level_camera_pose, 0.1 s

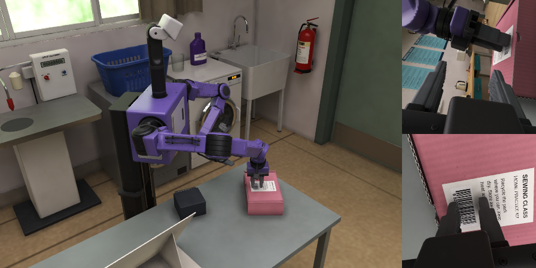R 232 1002 1308, 4 99 14, 100 -3 -3, 28. L 121 925 1421, 75 0 -66, 0 100 0, 60. Base. Camera 1889, -1 49 87, 100 3 0
R558750577504599514600497497028 L530731605575500434500600500060 B500500500

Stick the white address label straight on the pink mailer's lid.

R558748577503599514600497497028
